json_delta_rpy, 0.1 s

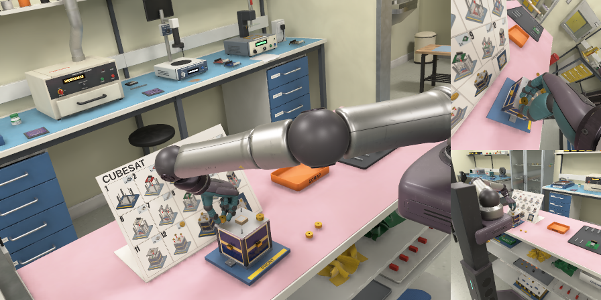R 528 313 993, 0 0 -100, -2 -100 0, 11, tips 14 32 124, 24 58 125, 5 58 125, -10 43 56, -22 42 51. Base. Camera -223 833 1585, 73 -55 -41, -64 -75 -14

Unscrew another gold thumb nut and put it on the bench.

{"arm": {"position": {"x": -0.1, "y": 0.1, "z": 6.6}, "grip": 0.00}}
